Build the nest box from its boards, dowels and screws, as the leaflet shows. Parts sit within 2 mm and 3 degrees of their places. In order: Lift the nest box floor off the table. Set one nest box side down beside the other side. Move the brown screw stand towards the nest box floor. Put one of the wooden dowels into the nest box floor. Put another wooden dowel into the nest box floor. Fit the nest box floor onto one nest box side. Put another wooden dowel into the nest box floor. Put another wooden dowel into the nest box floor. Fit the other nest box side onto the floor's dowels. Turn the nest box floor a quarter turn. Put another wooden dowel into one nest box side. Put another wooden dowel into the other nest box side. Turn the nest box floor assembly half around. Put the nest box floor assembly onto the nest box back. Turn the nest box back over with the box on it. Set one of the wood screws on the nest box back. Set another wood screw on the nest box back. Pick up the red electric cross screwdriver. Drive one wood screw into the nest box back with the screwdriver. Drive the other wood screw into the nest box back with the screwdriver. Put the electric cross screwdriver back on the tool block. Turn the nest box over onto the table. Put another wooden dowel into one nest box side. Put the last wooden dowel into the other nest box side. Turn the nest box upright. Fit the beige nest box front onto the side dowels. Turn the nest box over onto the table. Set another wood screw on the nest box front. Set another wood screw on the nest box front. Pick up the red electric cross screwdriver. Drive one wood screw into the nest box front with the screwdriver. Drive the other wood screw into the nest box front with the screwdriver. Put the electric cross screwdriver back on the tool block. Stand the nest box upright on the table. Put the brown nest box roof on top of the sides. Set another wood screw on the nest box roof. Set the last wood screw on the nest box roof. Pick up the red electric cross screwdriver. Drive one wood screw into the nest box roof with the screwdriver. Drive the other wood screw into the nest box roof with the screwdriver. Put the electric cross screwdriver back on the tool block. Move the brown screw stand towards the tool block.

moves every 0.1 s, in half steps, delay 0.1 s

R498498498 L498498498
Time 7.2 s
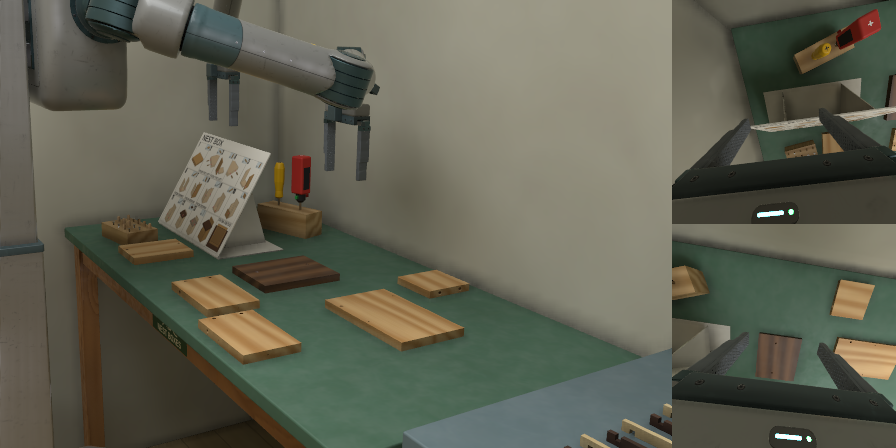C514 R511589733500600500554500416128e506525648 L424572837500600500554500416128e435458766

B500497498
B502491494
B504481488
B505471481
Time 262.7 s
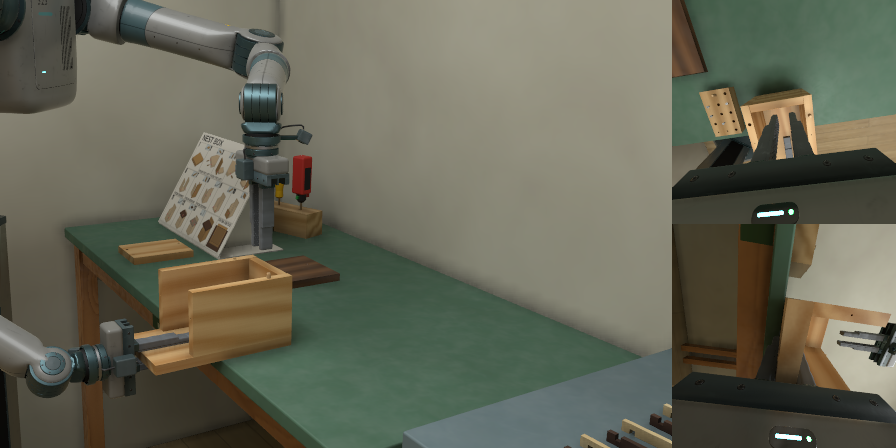C514 R443645603585500553500400500018e317595576 L470603621501600499553499415020e460517701

Re503500505 L449542659
Re503500505 L448554655502498502500
Re503500505 L449564651
Re503500505 L453576639
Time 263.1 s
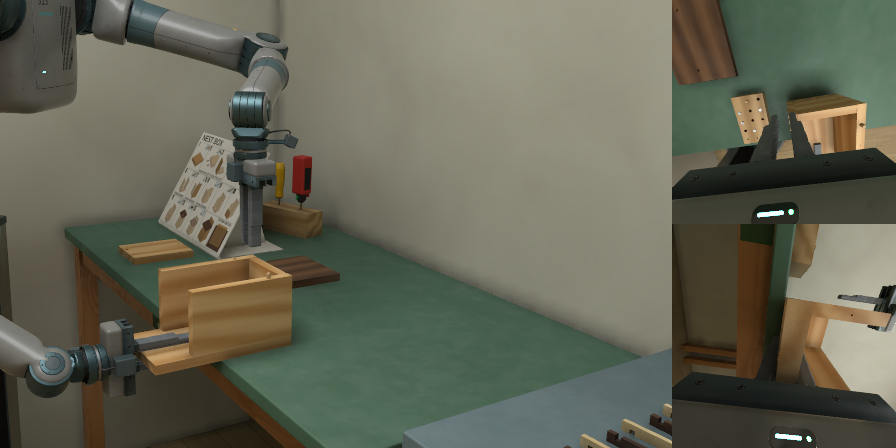C514 R443645603585500553500400500018e317595576 L462611649501600500554499416020e460521731

Re503500505 L460588626
Re503500505 L468592595
Re503500503 L478588560
Re503500503 L488564529
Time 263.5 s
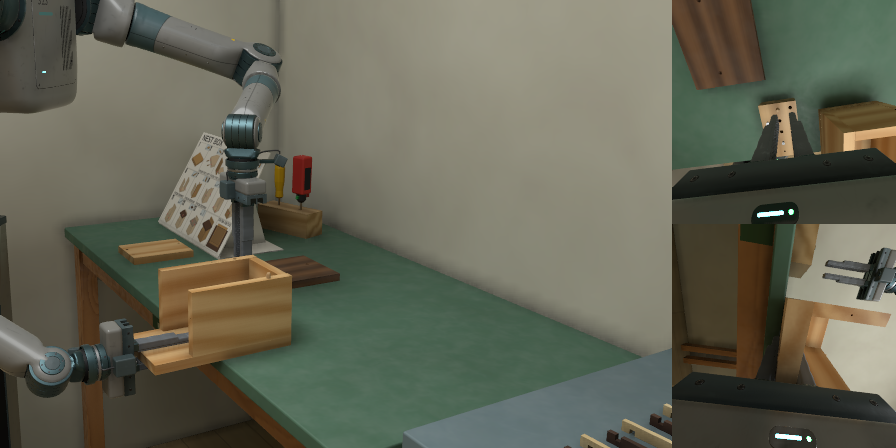C514 R443645604585500552500400500018e317595577 L456625666501600500554500416020e455528746

Re503500503 L494538511
Re505500503
Re505500503
Re505500503
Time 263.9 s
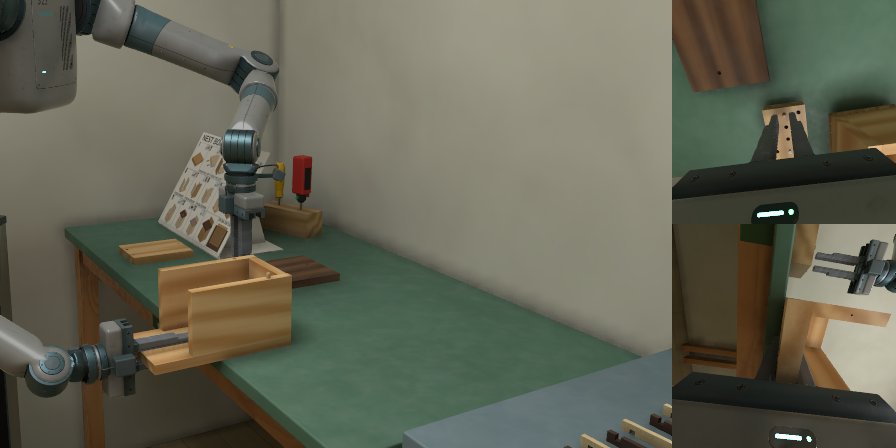C514 R443645604585500552500400500018e317595577 L456630668500600500554500416020e454531746

Re505500503
Re505500503
Re505500503
Re505500503 L498502500
Re505500503 L498514500498500500500
Re505500503 L498528498
Re505500503 L498534498
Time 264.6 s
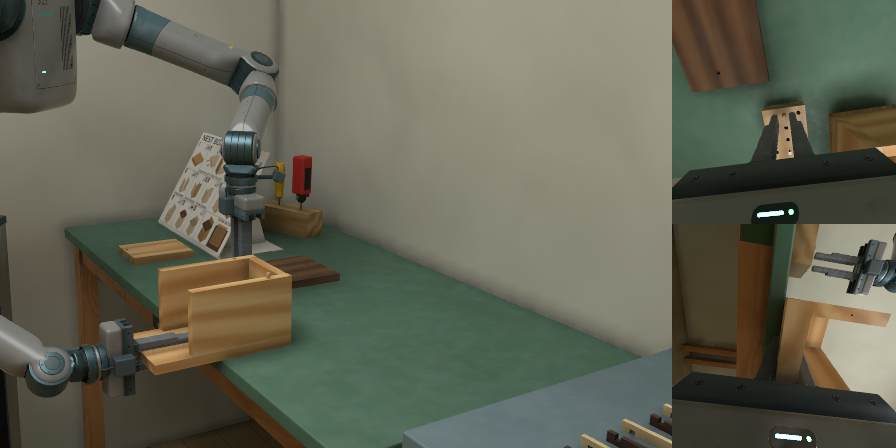C514 R443645604585500552500400500018e317595577 L456632668500600500554500416020e454531746

Re505500503 L498532500
Re505500503 L498522500
Re505500503
Re505500503
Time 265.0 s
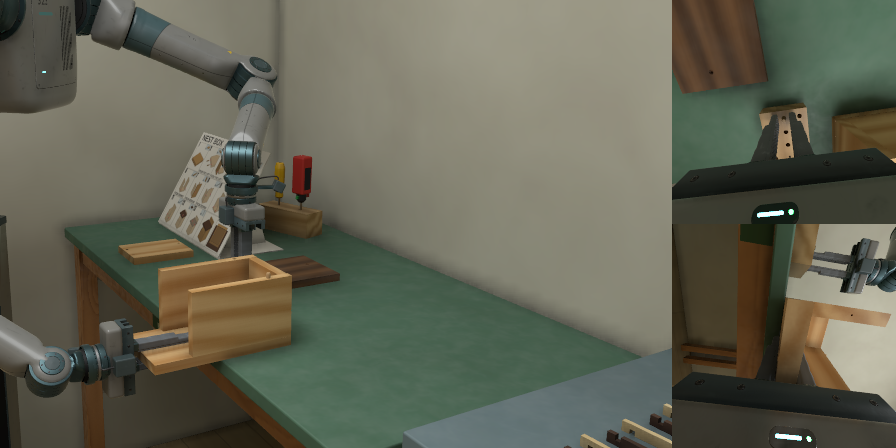C514 R443645604585500552500400500018e317595577 L456636667500600500554500416020e453534745

Re505500503
Re505500503 L498498502500500500480
Re505500503
Re505500503
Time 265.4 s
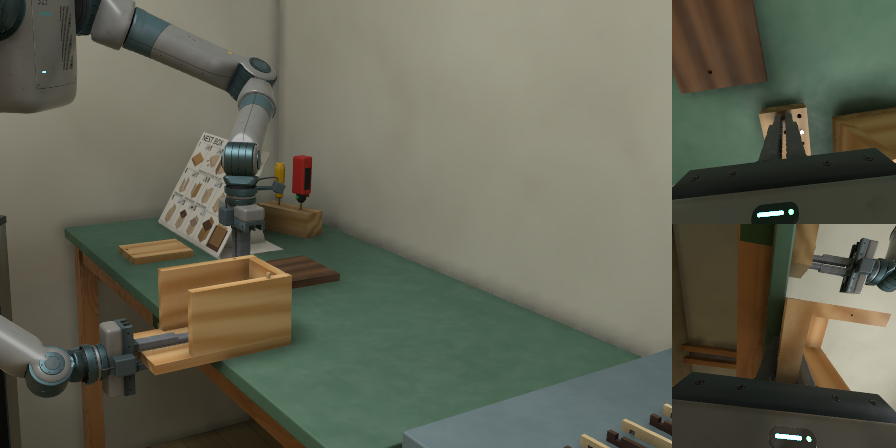C514 R443645604585500552500400500018e317595577 L456637667500600500554500416006e453535745

Re505500503
Re503500503
Re503500503
Re503500503
Re503500503
Re503500503
Re503500503
Re503500503
Re503500503
Re503500503
Re503500503 L498488500
Re503500503 L498466500
Re503500503 L499438496
Re503500503 L498412490
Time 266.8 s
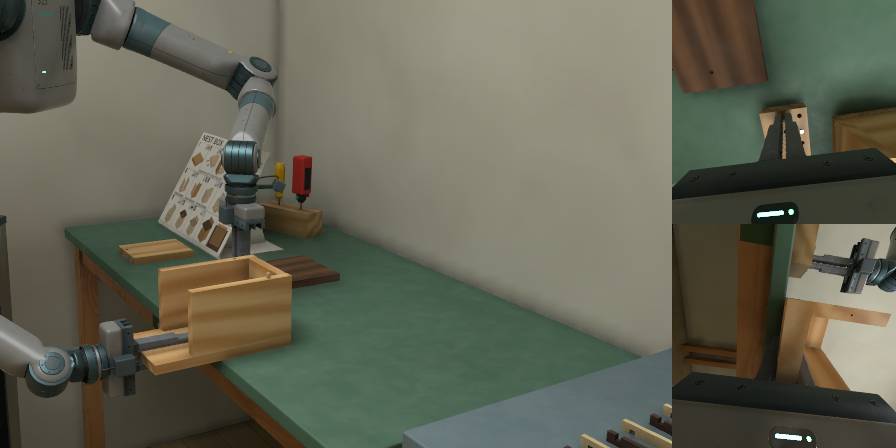C514 R443645604585500552500400500018e317595577 L456635667500600500554500416006e453534745

Re503500503 L498394474
Re503500503 L499378447
Re503500503 L497370421
Re503500503 L498370398
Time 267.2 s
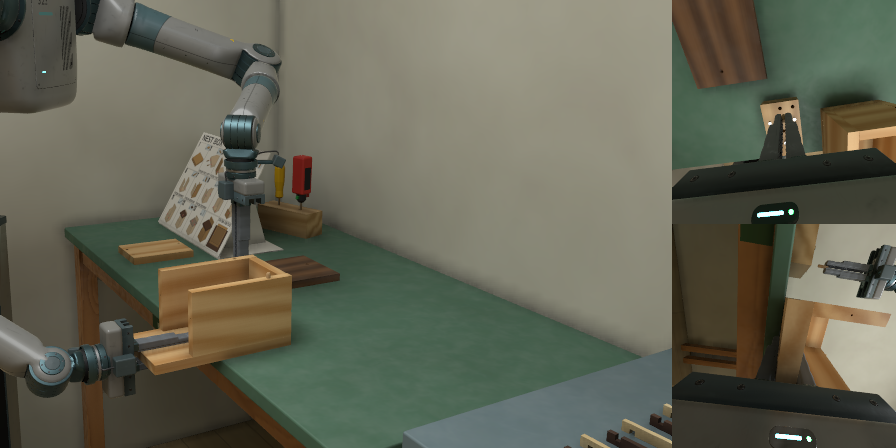C514 R443645604585500552500400500018e317595576 L456617662500600499554499416006e458523742

Re503500503 L497382384
Re503500503 L499400373
Re503500503 L498432380
Re503500503 L498480408
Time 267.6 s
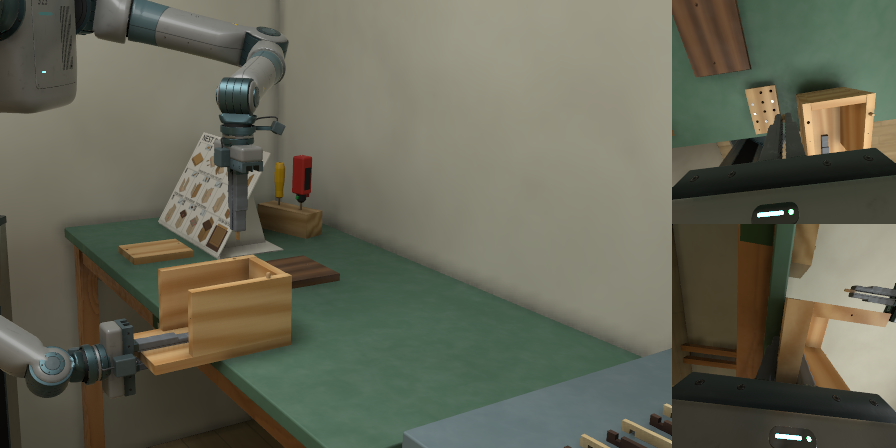C514 R443645604585500553500400500018e317595577 L456599643500600500554500416006e462514724

Re503500503 L496518444
Re503500503 L496526474
Re503500503
Re503500503
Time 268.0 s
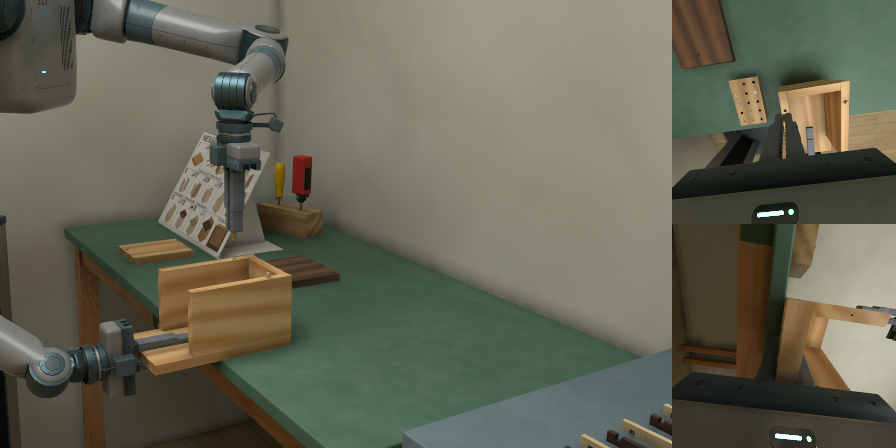C514 R443645604585500553500400500018e317595577 L456600634500600500554500416006e462516717

Re503500503
Re503500503
Re503500503
Re503500503
Re503500503 L498500502
Re503500503 L500510502
Re503500503 L500524502502502500500
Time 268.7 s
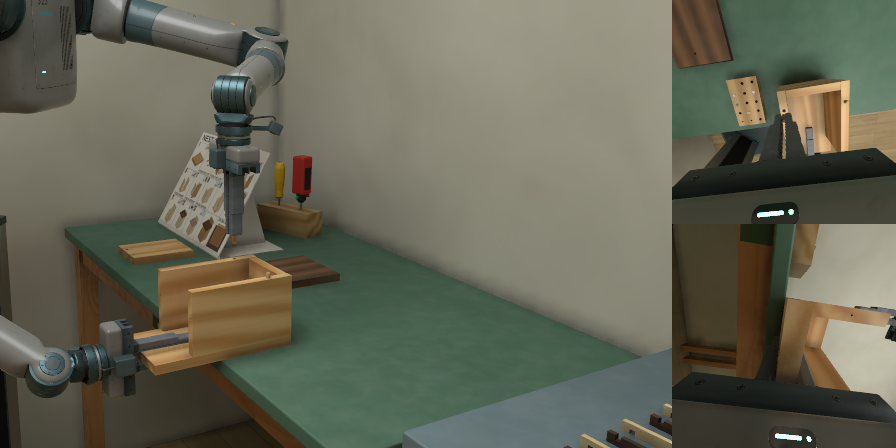C514 R443645604585500553500400500018e317595576 L456600633500600500554500416006e462516717

Re503500503 L500534502
Re503500503 L498534502
Re503500503 L498530502
Re503500503 L498526500
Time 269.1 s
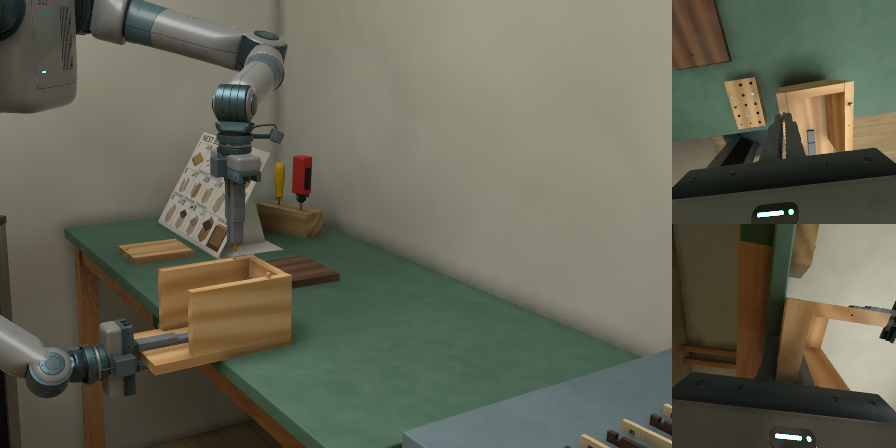C514 R443645604585500553500400500018e317595576 L456606634500600501553501415006e461519716

Re503500503 L498524502
Re503500503 L498522502
Re503500503 L498516502
Re503500503
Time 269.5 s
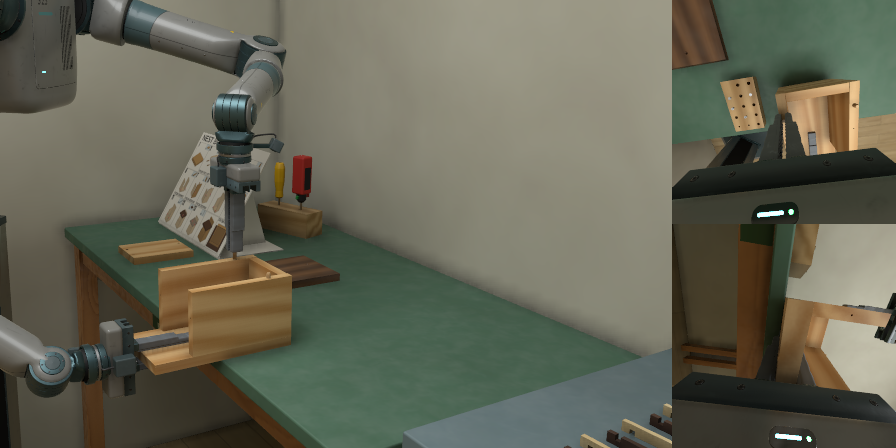C514 R443645604585500553500400500018e317595576 L456609633500600500553500415006e461521715

Re503500503
Re503500503
Re503500503
Re503500503
Re503500503
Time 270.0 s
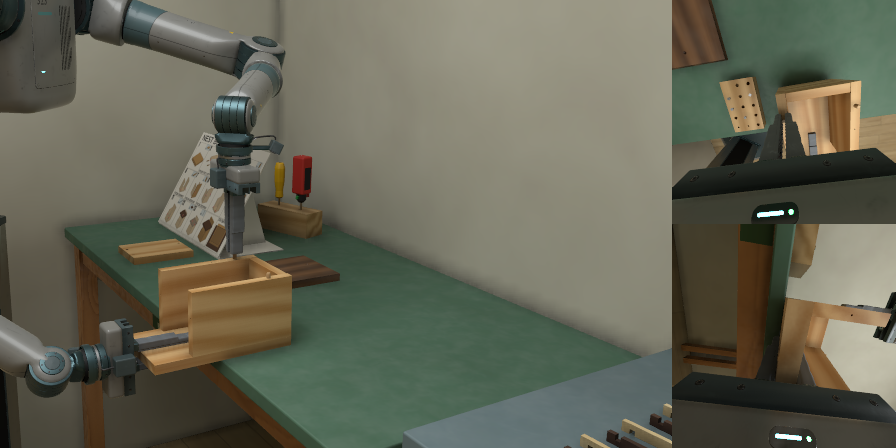C514 R443645604585500552500400500018e317595577 L456610633500600500553500415006e461522715

Re503500503
Re503500503
Re502500502 L498506502500500500511
Re502500502
Re503500503
Re502500502
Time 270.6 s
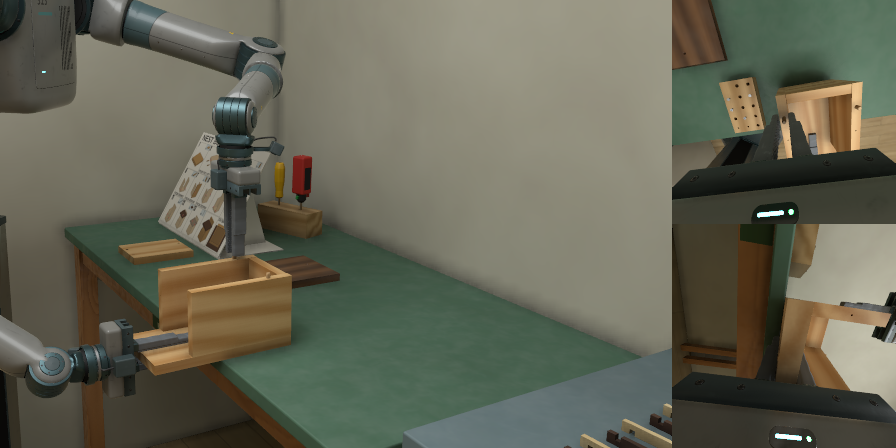C514 R443645603585499552500400500018e318595577 L456611634500600501553501415017e460522715

Re503500503 L497486503
Re505500503 L497466503
Re503500503 L498460502
Re503500503 L498468502
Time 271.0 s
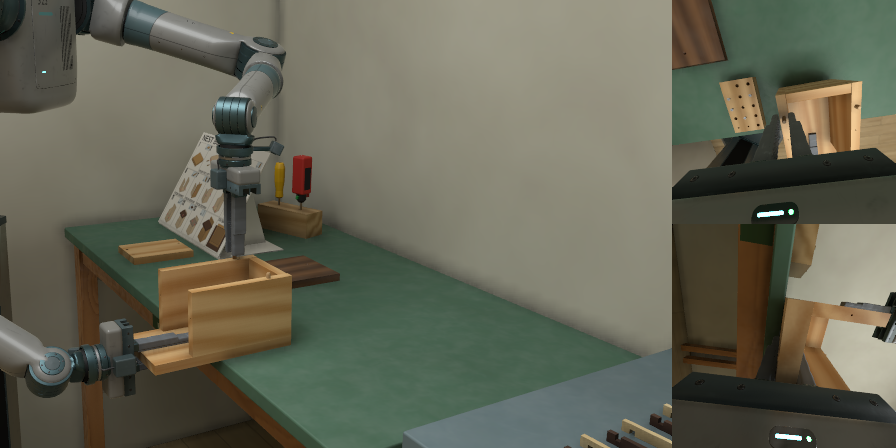C514 R443645603585500552500400500018e317595576 L456609634500600500553500415017e461521715

Re503500503 L498484502
Re503500503
Re503500503
Re503500503 L498498500500500498483
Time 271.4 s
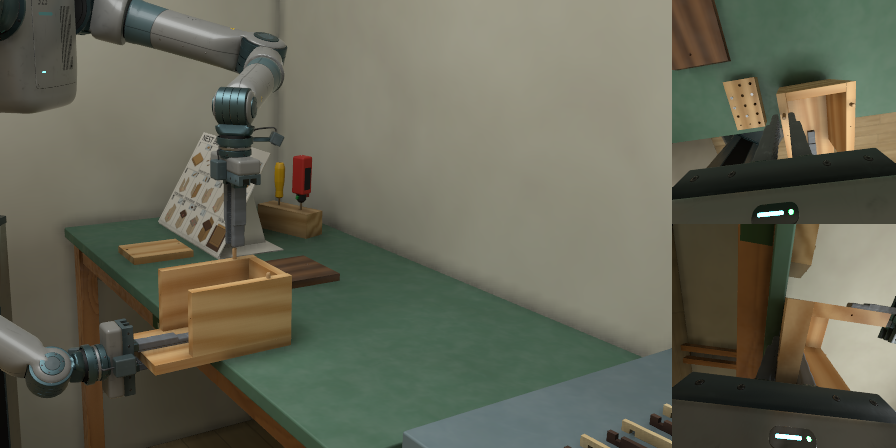C514 R443645603585500552500400500018e317595576 L456606634500600501553501415017e461519716

Re503500503
Re503500503
Re503500503
Re503500503 L497500503
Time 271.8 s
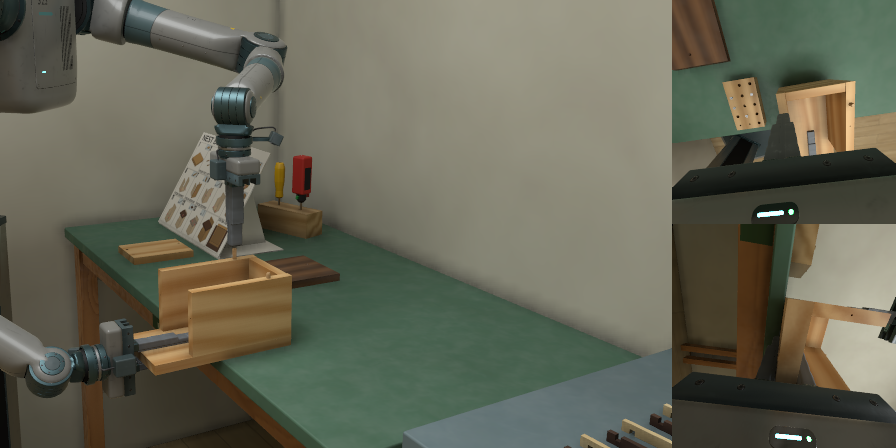C514 R443645603585500552500400500018e317595576 L456606633501600500553500415000e461519716

Re503500503 L497510503
Re503500503 L497522503
Re503500503 L498530502
Re503500503 L498534502
Re503500503 L499542504
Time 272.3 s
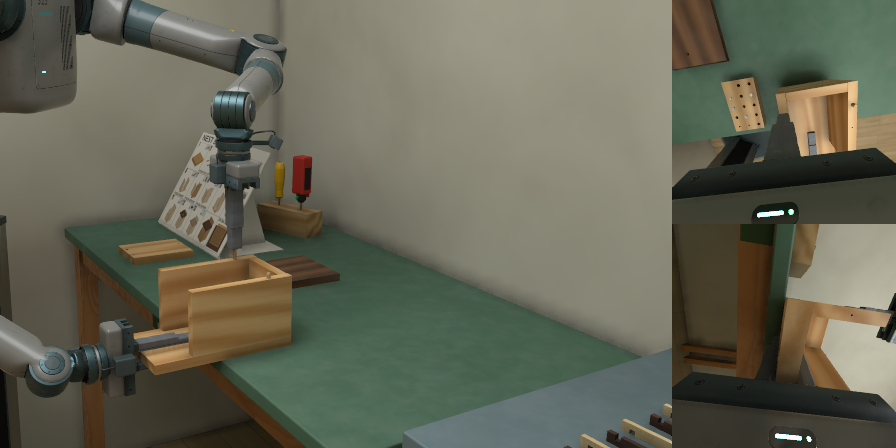C514 R443645603585500552500400500018e317595576 L456608633501600500553500415000e461521715

Re503502503 L499548504
Re502500502 L497544505
Re502500502 L499540504500498502500
Re502500502 L497536505
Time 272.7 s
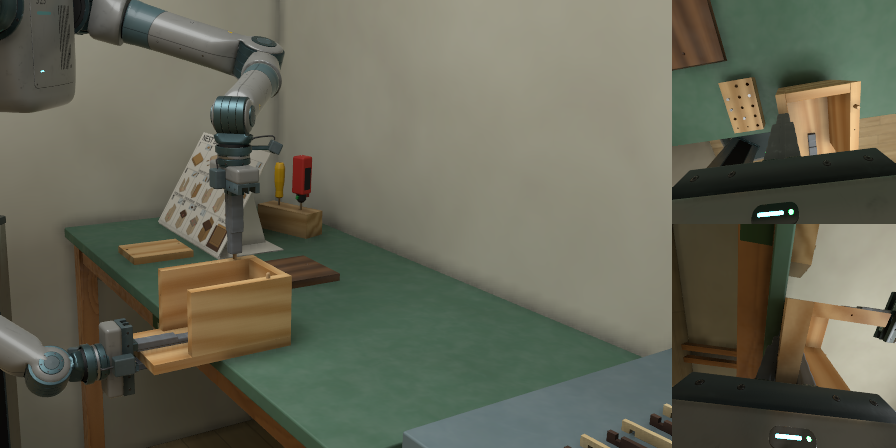C514 R443645603586500552500400500018e318595577 L456610633501600500553499415000e460522715

Re502500502
Re502500502
Re503500503
Re501500504
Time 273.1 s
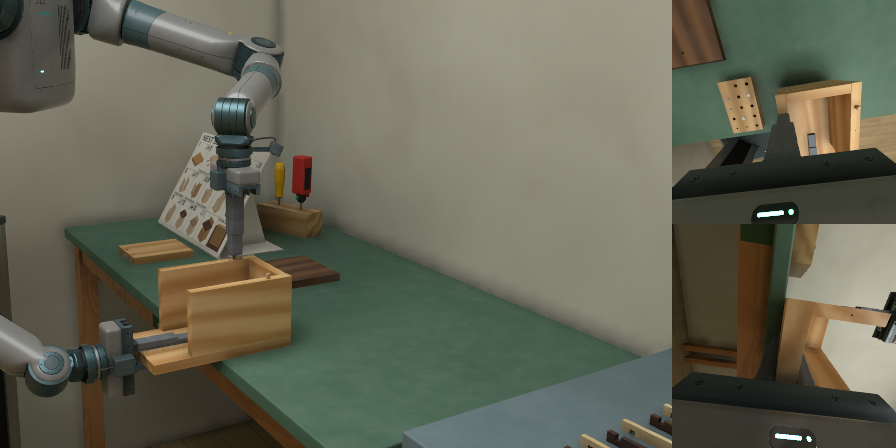C514 R443645603585500552500400500018e318595577 L456611633501600500553500415000e460522715

Re500500502
Re501500504
Re501500504
Re501500506
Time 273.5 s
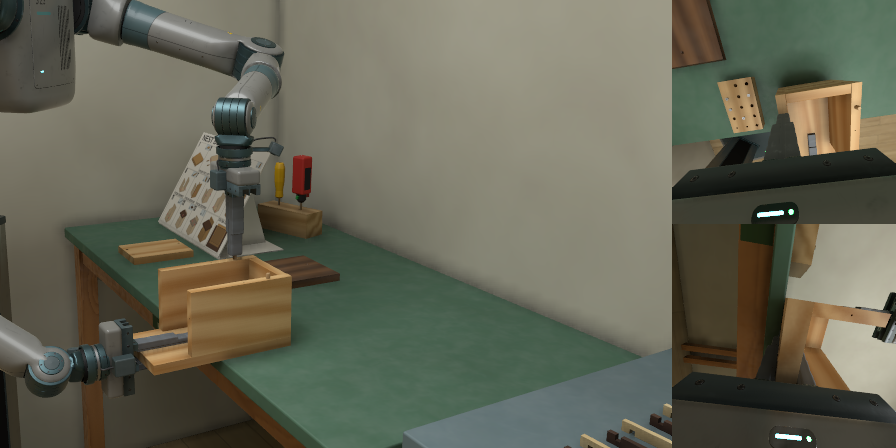C514 R443645603585500552500400500018e318595576 L456611633500600500553500415000e460522715

Re503500503 L497520507
Re501500504 L497498507
Re501500506 L495478507
Re501500504 L496466509
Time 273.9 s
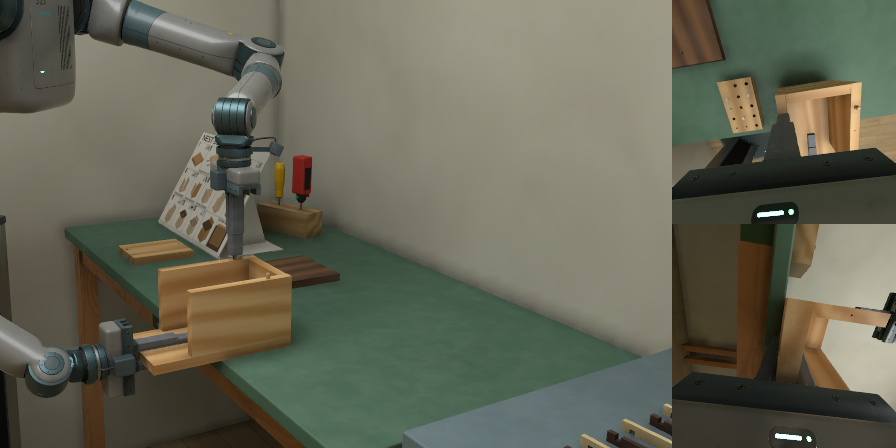C514 R443645603585500552500400500018e318595576 L457611633500600500553500415000e460522715

Re503498505 L493458508
Re503498505 L493464508
Re503500505 L493470508500500500525
Re503500505 L495474507
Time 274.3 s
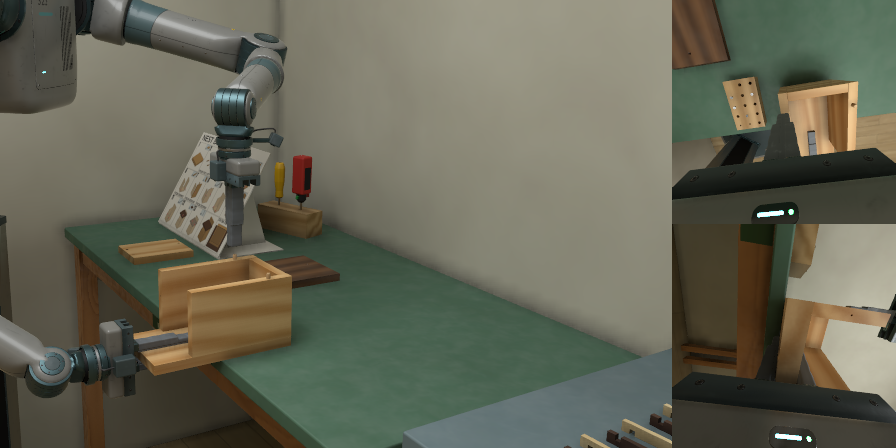C514 R443645603585500553500400500018e317595576 L456605634500600500553500416000e461518717

R498482502e496498501 L496474509500500500540
R498456502e482490492 L496474509500500500535
R505432495494500491500e477486480 L489468517500500500540
R518416478481500480500e489488476 L480456531500500500535
